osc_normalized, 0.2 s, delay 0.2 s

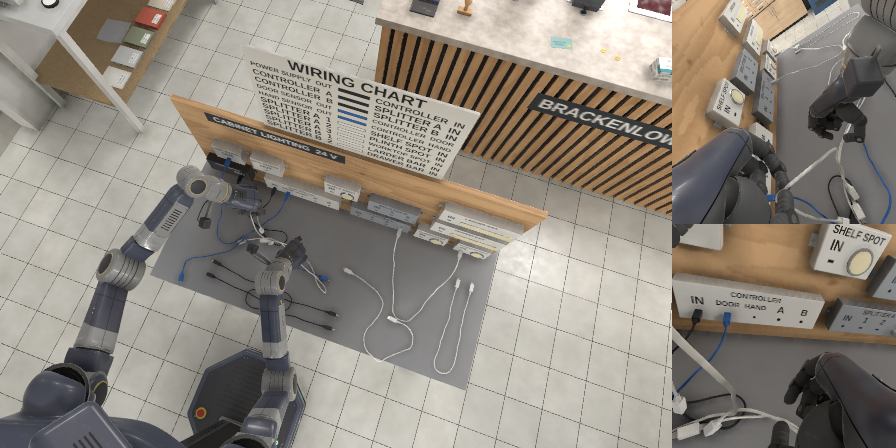R 613 -52 97, 17 32 -93, 89 -45 0, 9, tips 17 30 106, 18 64 107, 6 43 74, -10 40 66, -21 39 59. L 655 60 230, 0 0 -100, -33 94 0, 0, tips 18 -37 107, 20 -51 108, 6 -45 63, -10 -43 56, -22 -42 51. Base. Camera 341 -312 1402, 30 10 -95, 33 -95 0

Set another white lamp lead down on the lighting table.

[0.017, 0.019, -0.074, -0.012, 0.002, 0.012, 0.79, 0.000, -0.027, 0.008, 0.000, 0.026, 0.009, 0.000, 0.002, 0.025, -0.002, 0.000, 0.025, 0.003, 0.000, 0.020, 0.000, 0.000, 0.000, 0.000, 0.000, 0.000, 0.99, 0.000, 0.000, 0.000, 0.000, 0.000, 0.000, 0.000, 0.000, 0.000, 0.000, 0.000, 0.000, 0.000, 0.000, 0.000, 0.000, 0.000, 0.000]
